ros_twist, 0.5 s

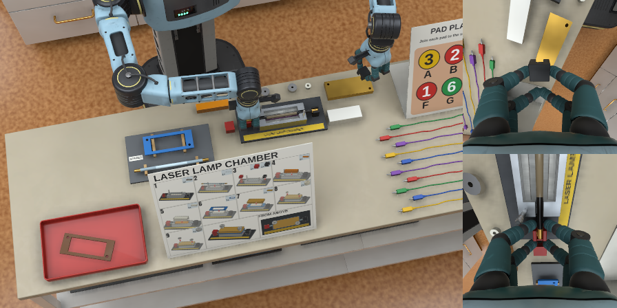R 454 23 843, 0 0 -100, 98 -21 0, 9, tips 19 -12 131, 19 13 132, -19 13 131, -19 -13 131. L 475 390 937, 0 0 -100, -99 -11 0, 22, tips 19 18 130, 19 -19 131, -19 -4 126, -19 6 126. Base. Camera 1239 -310 2625, -36 13 -92, 36 93 -1

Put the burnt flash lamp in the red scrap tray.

right_twist: {linear: {x: 0.000, y: 0.000, z: 0.000}, angular: {x: 0.00, y: 0.00, z: 0.00}}
right_gripper: {position: 0.000}
right_thumb: {thumb_x: 0.000, thumb_y: 0.008, thumb_z: -0.003}
right_index: {index_x: 0.000, index_y: -0.014, index_z: -0.005}
right_middle: {middle_x: 0.000, middle_y: -0.018, middle_z: -0.004}
right_ring: {ring_x: 0.000, ring_y: 0.018, ring_z: -0.004}
left_twist: {linear: {x: 0.000, y: 0.000, z: 0.000}, angular: {x: 0.00, y: 0.00, z: 0.00}}
left_gripper: {position: 0.007}
left_thumb: {thumb_x: 0.000, thumb_y: 0.000, thumb_z: 0.000}
left_index: {index_x: 0.000, index_y: 0.000, index_z: 0.000}
left_middle: {middle_x: 0.000, middle_y: 0.000, middle_z: 0.000}
left_ring: {ring_x: 0.000, ring_y: 0.000, ring_z: 0.000}
cmd_vel: {linear: {x: 0.000, y: 0.000}, angular: {z: 0.000}}
